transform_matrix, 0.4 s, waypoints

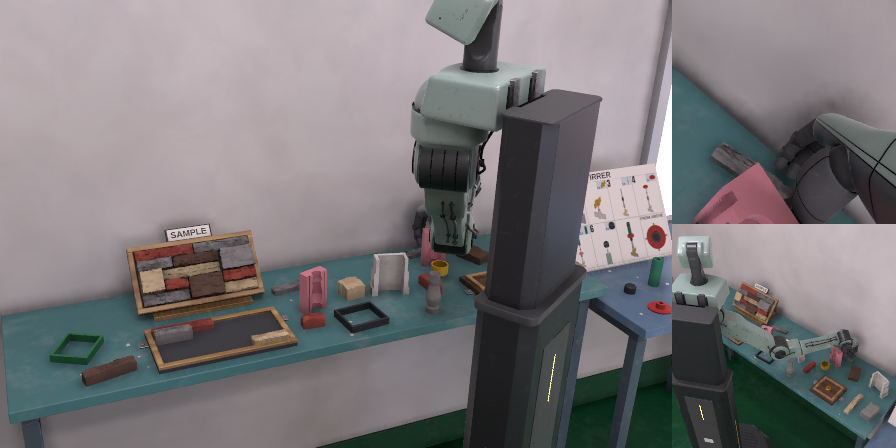R 446 -625 835, -1 0 -100, 91 -42 -1, 39, tips 19 27 149, 31 85 150, 8 85 150, -14 48 79. Base. Camera -587 1273 1802, 54 -74 -39, -80 -59 2
matrix: 0.422 0.907 -0.005 0.446 0.907 -0.422 0.004 -0.625 0.001 -0.006 -1.000 0.835; gripper: 0.039; thumb: 0.019 0.027 0.149; index: 0.031 0.085 0.150; middle: 0.008 0.085 0.150; ring: -0.014 0.048 0.079
base: 0.000 0.000 0.000

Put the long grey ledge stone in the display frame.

matrix: 0.424 0.906 -0.003 0.446 0.906 -0.424 0.001 -0.625 0.000 -0.003 -1.000 0.825; gripper: 0.030; thumb: 0.019 0.032 0.149; index: 0.031 0.079 0.150; middle: 0.008 0.080 0.150
